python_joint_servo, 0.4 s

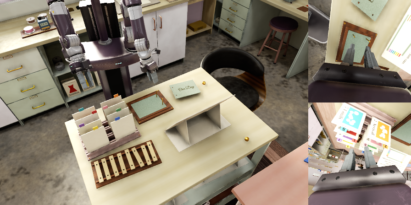R joints -15 -3 8 135 -33 0 -1, 432 -85 269, 62 18 -76, -64 68 -36, 28. L joints 6 1 22 127 -26 24 -44, 352 257 168, 13 19 -97, 87 45 20, 30. Torso joints 768. Base. Camera 1311 138 1011, -68 8 -73, 17 98 -6
right.servo_j([-0.270, -0.055, 0.148, 2.349, -0.574, -0.006, -0.023])
right.gripper.move(0.028)
left.servo_j([0.096, 0.025, 0.380, 2.210, -0.457, 0.414, -0.770])
left.gripper.move(0.030)
torso.move(0.768)
base.move(0.000, 0.000, 0.000)

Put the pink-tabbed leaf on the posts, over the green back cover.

right.servo_j([-0.159, 0.205, -0.135, 2.421, -1.304, -0.267, 0.356])
left.servo_j([0.138, -0.009, 0.420, 2.255, -0.654, 0.306, -0.923])
